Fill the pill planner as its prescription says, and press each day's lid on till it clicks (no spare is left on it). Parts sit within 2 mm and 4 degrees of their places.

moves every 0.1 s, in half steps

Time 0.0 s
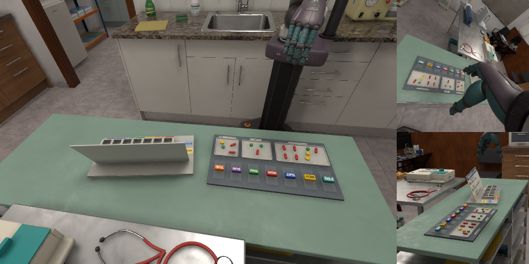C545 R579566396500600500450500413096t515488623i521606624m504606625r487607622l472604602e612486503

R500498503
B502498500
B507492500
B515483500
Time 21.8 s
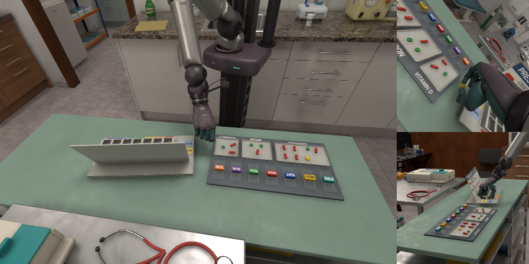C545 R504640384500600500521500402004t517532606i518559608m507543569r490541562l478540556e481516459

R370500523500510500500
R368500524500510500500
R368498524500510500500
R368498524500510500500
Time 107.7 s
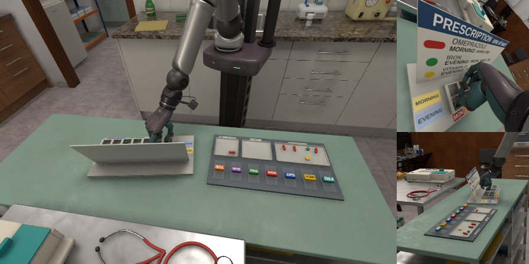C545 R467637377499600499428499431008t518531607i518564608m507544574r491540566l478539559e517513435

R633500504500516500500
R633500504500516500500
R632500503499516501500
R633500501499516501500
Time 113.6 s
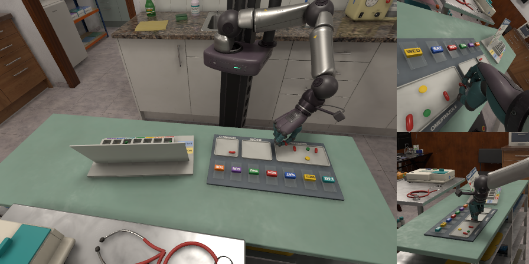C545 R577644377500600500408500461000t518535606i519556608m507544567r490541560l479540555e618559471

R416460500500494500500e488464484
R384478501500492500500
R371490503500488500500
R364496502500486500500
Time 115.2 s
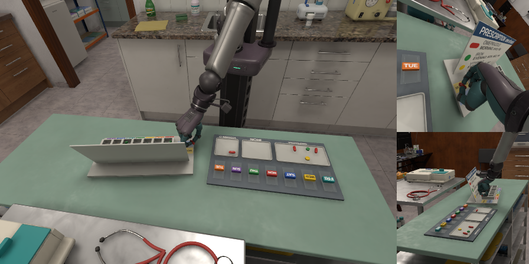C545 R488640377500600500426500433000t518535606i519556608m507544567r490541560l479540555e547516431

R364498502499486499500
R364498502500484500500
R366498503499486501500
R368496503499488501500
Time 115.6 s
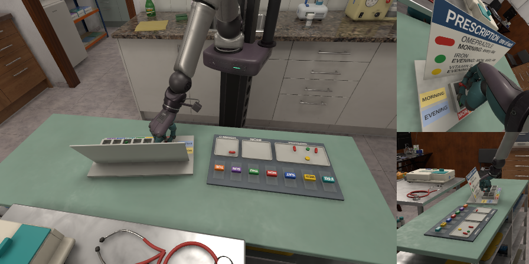C545 R465640377500600501432500427000t518535606i519556608m507544567r490541560l479540555e517514434

R376500504499490499500
R394508504
R417518503499496499500
R449528503
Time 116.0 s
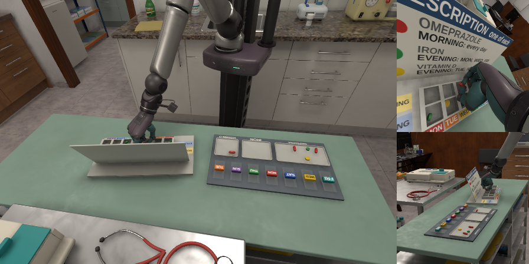C545 R447642377500600500435501424000t518535606i519556608m507544567r490541560l479540555e497518440

R476530503
R493522502
hold
R501502501
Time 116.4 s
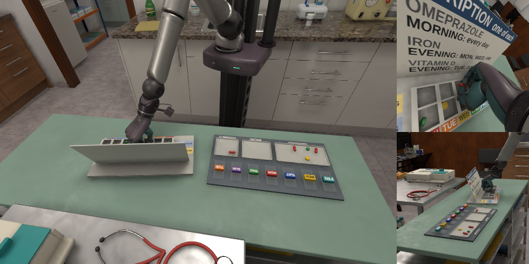C545 R445646377500600500435500424000t518535606i519556608m507544567r490541560l479540555e492522440

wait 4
R501498501
hold
hold
Rt500501500i500499499
Rt499500500i500499500
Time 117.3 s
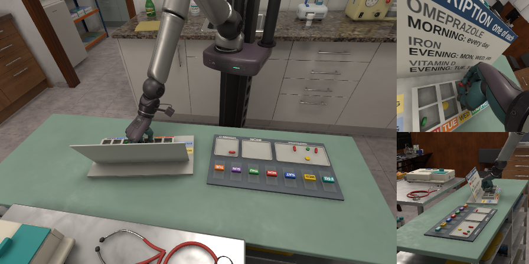C545 R445646377500600500435500424000t518535606i519556608m507544567r490541560l479540555e493522440

Rt500498500i500502500
Rt500496500i499504500
Rt501495501i500505500
Rt500498500i499505500m500500501r500500501l500500501
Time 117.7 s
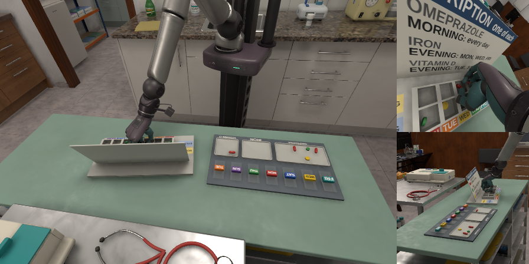C545 R445646377500600500435500424007t518530607i518560608m507544567r490541560l479540555e493522440

Rm500500504r500500502l500500502
Rm500500505r500501503l500499503
Rm500500505r500501503
Rr500500502l501499503
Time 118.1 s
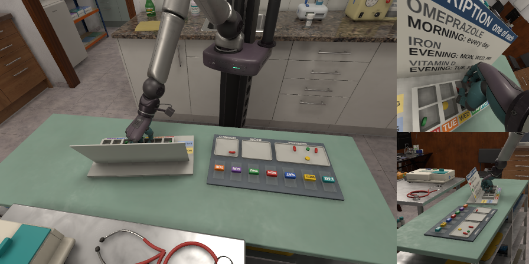C545 R445646377500600500435500424007t517531606i518563608m507544572r490541564l478539558e493522440

Rr500500502l500500502
Rm499500501
Rr500499501l500500501
Rr500499501
R501490501m500500501
R501474501
R514460502
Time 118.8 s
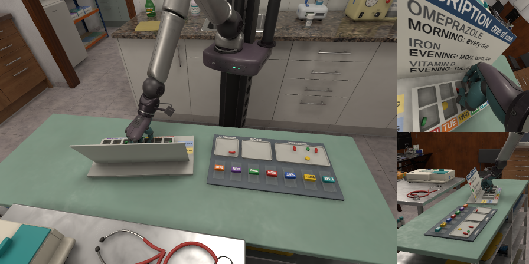C545 R445645377500600500435500424007t517531606i518563608m506544574r490540566l479539560e493521440

R537454504500502500500
R568460502500506500500
R598476502500510500500
R619490499500516500500
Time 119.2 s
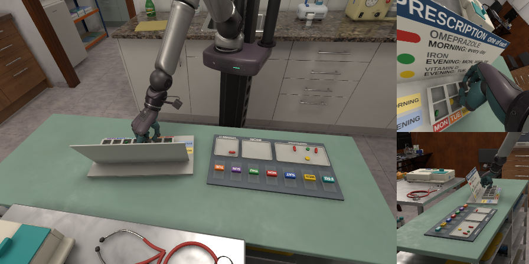C545 R455638377500600500433500426007t517531606i518563608m506543574r490540566l479539560e505514439

R629498500501522501500
R632498500501526501500
R632498503501528501500
R632498503500528500500
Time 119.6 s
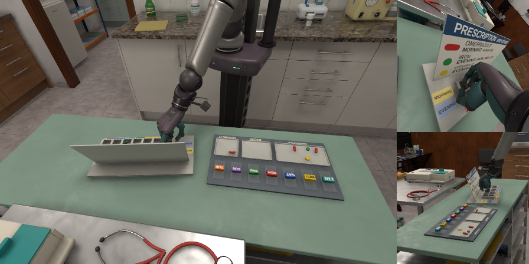C545 R477637377500600500423500436007t517531606i518563608m506543574r490540566l479539560e536515431

R633498501500526500500
R633498498500526500500
R633498498500526500500
R635498500500526500500
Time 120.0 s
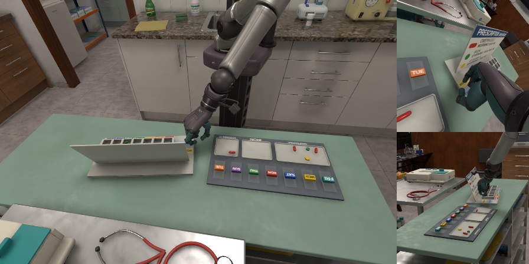C545 R500637376501600500414501450007t517531606i518563608m506543574r490540566l479539560e573525433

R635498500500526500500e677604572
R633498501500528500500e652604579
R633498501501528501500e623596581
R633498501500528500500e595578580
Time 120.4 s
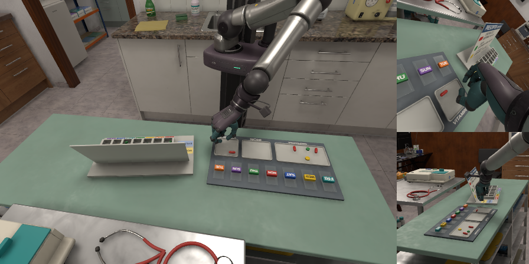C545 R521637376500600500407500463007t517531606i518563608m506543574r490540566l479539560e600542446

R630500501500526500500
R630500501500526500500
R630500501500526500500
R630500501500528500500
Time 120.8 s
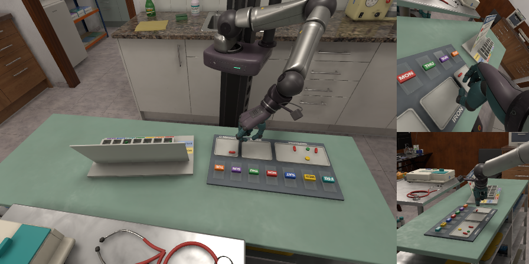C545 R547637376500600500402500480007t517531606i518563608m506543574r490540566l479539560e611553457

R630498501500528500500
R630500501501526499500e517536520
R628500501501522499500e514534518
R618500501501516499500
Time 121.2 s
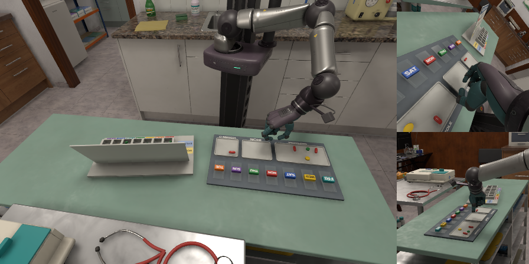C545 R570637376500600500400500496007t517531606i518563608m506543574r490540566l479539560e615559463

R605502503501510499500
R582508501501506499500
R558518501
R534518501
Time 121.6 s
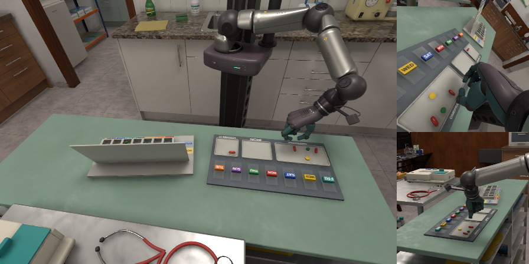C545 R586639376500600500400500501007t517531606i518563608m506543574r490540566l479539560e616562463

R516512501
R504504501
hold
hold
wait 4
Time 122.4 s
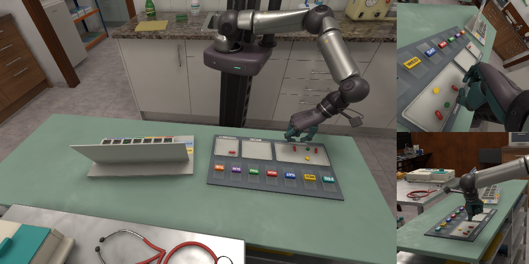C545 R588640375500600500400500501007t517531606i518563608m506543574r490540566l479539560e616563463

R496498502
hold
hold
hold
R499510501500498500500
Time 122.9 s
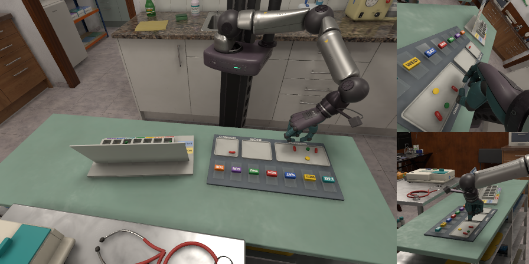C545 R587640375500600500400500501007t517531606i518563608m506543574r490540566l479539560e616563463

R499524501499496501500
R499536501499492501500
R499540501499490499500
R500538503
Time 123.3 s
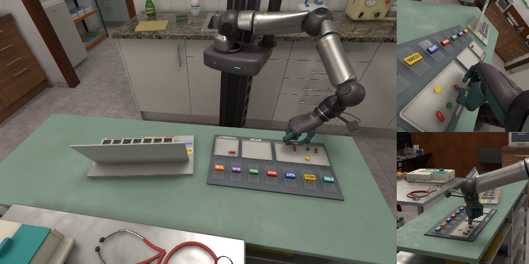C545 R587646375500600500400500497007t517531606i518563608m506543574r490540566l479539560e616566463

R499534501
R499528501
R499520501
hold
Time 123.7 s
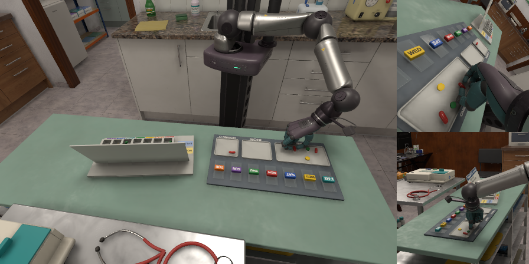C545 R587651375500600500400500495007t517531606i518563608m506543574r490540566l479539560e616568463

hold
hold
Rt500505500i500495500
hold
hold
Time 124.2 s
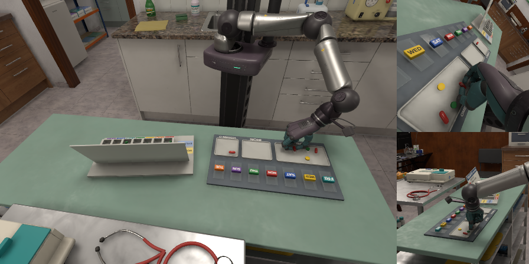C545 R587651375500600500400500496002t517534606i518559608m506543574r490540566l479539560e616568463

Rt500502500i500495500
hold
Rt500498499i500499499
R499502501t500500498i500499498m500500498r500500498l500501498
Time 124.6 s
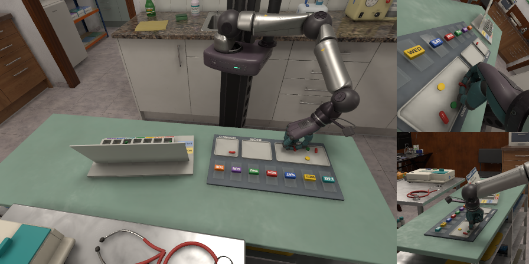C545 R587651375500600500400500496000t517535607i518557608m506543574r490540566l479539560e616568463

Ri500499499m500500497r500500497l501500497
Rt501503499i500498500
Rt501502500m500500497r500500497l501500497
Rm500500497
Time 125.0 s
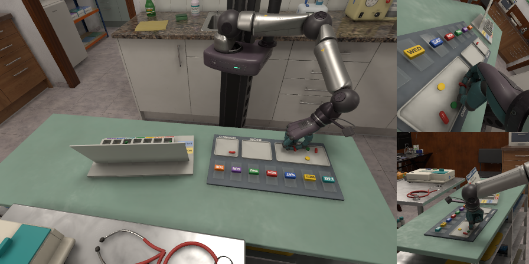C545 R587652375500600500400500496000t517535606i519556607m506544571r490540563l479539557e616569463

Rm500500497r500501498
Rt500503499i500498500m500500497l500501499
Rr499501499l500501499
R499494501e502508504
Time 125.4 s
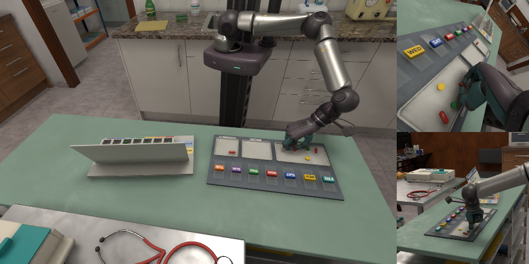C545 R587651375500600500400500496000t517535606i519556607m506544567r490541561l479540555e616569463

R499482501e502500504
R497464500
R493444502
R472440502500498500500
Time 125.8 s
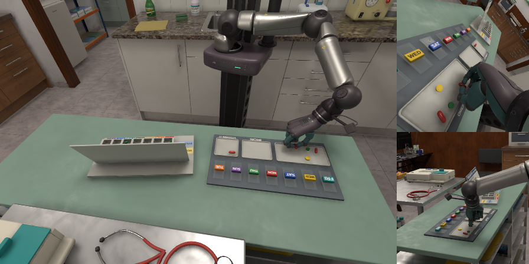C545 R587647375500600500400500495000t517535606i519556608m506544567r490541560l479540555e617567464

R436448502500494500500
R401468503500488500500
R378484504500482500500e493470493
R368494503499478501500e491474489
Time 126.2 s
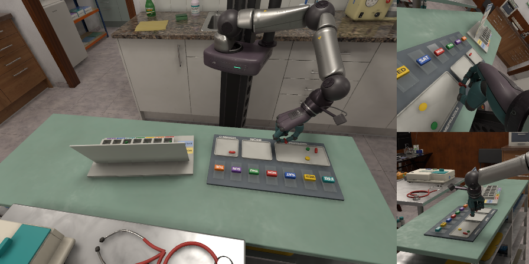C545 R573640375501600500401501490000t517535606i519556608m506544567r490541560l479540555e616559464

R366498503499474501500e486474480
R366498503499474501500e478466467
R366498503500472500500e471458458
R366498503499474501500e459452444
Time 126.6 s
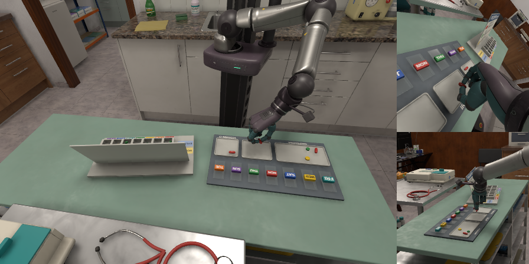C545 R550640376501600500403500474000t517535606i519556608m506544567r490541560l479540555e612553459

R366498503499474501500e447442436
R366498503499474501500e431434427
R366498503500472500500
R364498505500472500500
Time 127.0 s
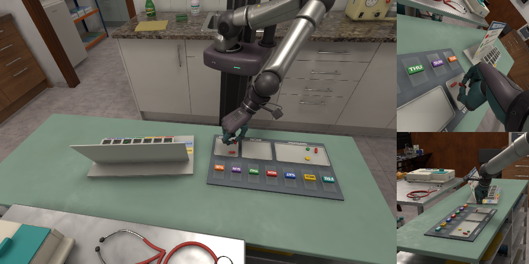C545 R527640376500600500409500459000t517535606i519556608m506544567r490541560l479540555e601542446

R364498505500472500500
R366498506499474501500i501497498
R367498505499474501500
R367498505499472501500
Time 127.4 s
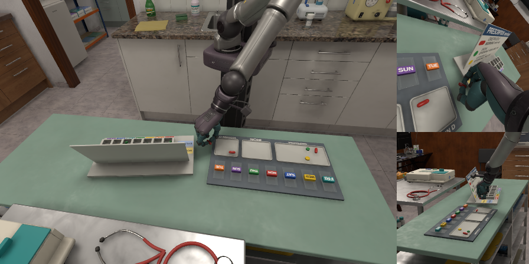C545 R504640377500600500417500445000t517535606i519556607m506544567r490541560l479540555e572525433

R367498502500472500500
R364496502500472500500
R364496502499474499500
R366494503497476500500
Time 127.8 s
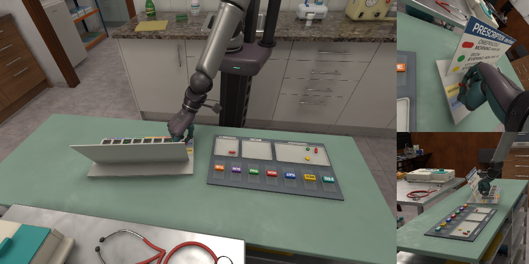C545 R481640377500600501427501431000t517535606i519556607m506544567r490541560l479540555e534515431

R371494503497480500500
R384502504497486500500
R405514504499492499500
R432526504
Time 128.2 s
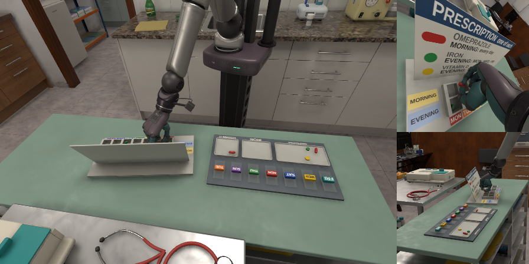C545 R460641377500600500435500424000t517535606i519556607m506544567r490541560l479540555e507515437

R463532502500498500500
R487528502
hold
hold
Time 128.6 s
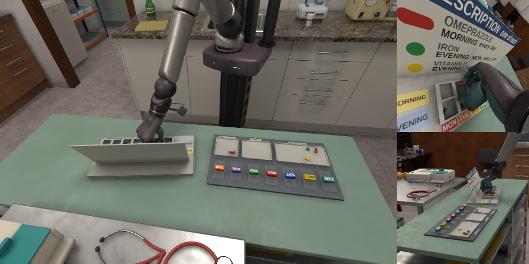C545 R456645377500600500435500424000t517535606i519556607m506544567r490541560l479540555e501519437

hold
Rt502503499i500498499
hold
hold
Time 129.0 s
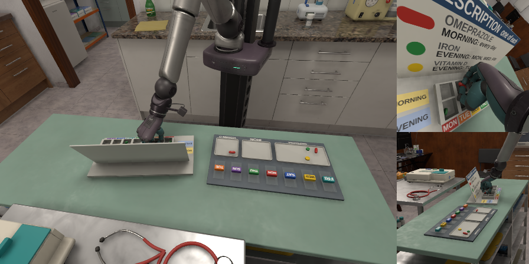C545 R456646377500600500435500424000t518535606i519556607m506544567r490541560l479540555e501519436

hold
hold
Rt500501500i500499500
Rt500499500i500499500
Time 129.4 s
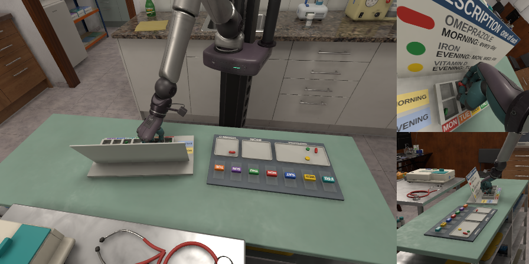C545 R456646377500600500435500424000t519536606i519556607m506544567r490541560l479540555e501519436

Rt500497500i500502500
Rt500495501i500504500
Ri500505500
Rt499498500i499505500m500500502r500500502l500500502
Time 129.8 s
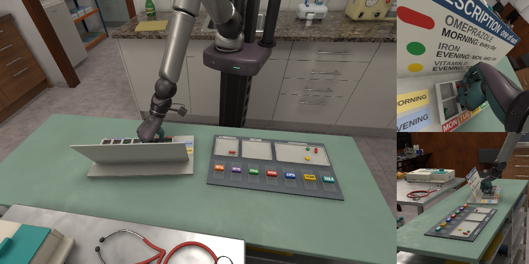C545 R456646377500600500435500424004t519532607i519558608m506544567r490541560l479540555e501519436

Rm500500505r500499503l500499503
Rm500500506r500499504l500498503
Rl501499503
Rr500500502
